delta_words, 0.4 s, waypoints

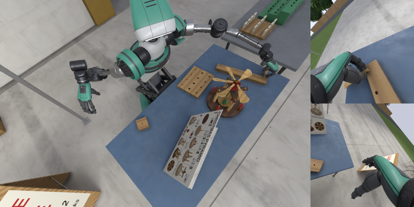R -432 670 381, 0 100 0, -5 0 -100, 96, tips 15 -12 123, 21 106 124, 4 106 125, -13 107 122, -28 104 102. L 705 942 674, -2 100 -3, -89 0 47, 5, tips 15 -35 124, 24 -55 125, 6 -55 125, -10 -40 62, -21 -39 55. Base. Camera 1744, -12 88 46, 99 13 0

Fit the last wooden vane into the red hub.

R right 0t500500500i500500500r500500500 L up 14 tipaway 0 close 5t502485495i498507497m499507497r500500497l500499497 B500500500
